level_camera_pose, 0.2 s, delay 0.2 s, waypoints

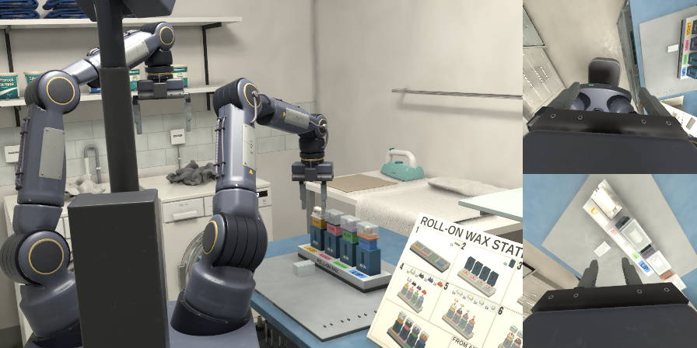R 129 415 1587, 0 100 0, 98 0 -22, 44. L -251 164 1451, 0 100 0, 99 0 11, 110. Base. Camera 622, -1 20 98, 100 4 0
R532604647500600500598500478044 L437541613500600500599500511110 B500500500

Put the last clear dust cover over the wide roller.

R527614644500600500586500449044
